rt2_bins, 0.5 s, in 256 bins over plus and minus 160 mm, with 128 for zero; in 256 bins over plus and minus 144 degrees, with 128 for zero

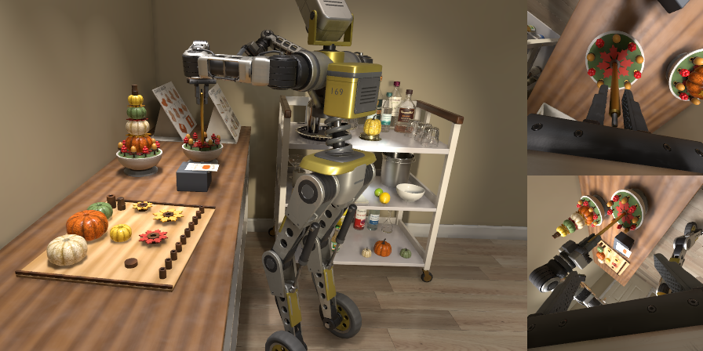R 557 -97 395, -12 75 -65, -26 -65 -71, 110. L 547 155 272, 0 0 -100, 32 95 0, 23. Base. Camera -742 1089 520, 66 -67 -34, -71 -71 4

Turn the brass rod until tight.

0 128 128 128 128 128 128 0 128 128 128 128 128 170 203 128 128 128
